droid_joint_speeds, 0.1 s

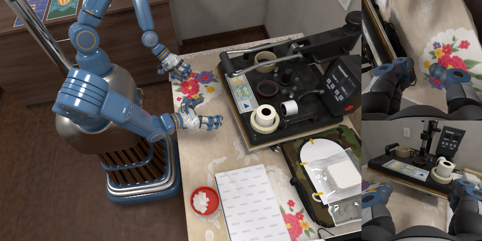R joints 28 28 0 137 132 57 -105, 492 -226 256, 90 35 -28, 39 -91 11, 103, tips 0 -63 116, 15 62 118, -15 62 118. L joints 25 41 27 141 8 -30 -53, 415 62 153, 51 -43 -74, -67 34 -66, 24, tips 0 24 116, 15 -22 117, -15 -22 117. Torso joints 201. Camera 456 -760 1053, -7 54 -84, 98 -10 -15

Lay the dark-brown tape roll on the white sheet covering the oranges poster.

[-0.32, 0.40, 0.12, -0.48, 0.07, -0.45, 0.02, 0.10, 0.000, 0.000, 0.000, 0.000, 0.000, 0.000, 0.000, 0.000, 0.000, 0.03, -0.03, -0.01, 0.01, -0.06, 0.03, 0.03, 0.79, 0.000, 0.000, 0.000, 0.000, 0.000, 0.000, 0.000, 0.000, 0.000, -0.003]
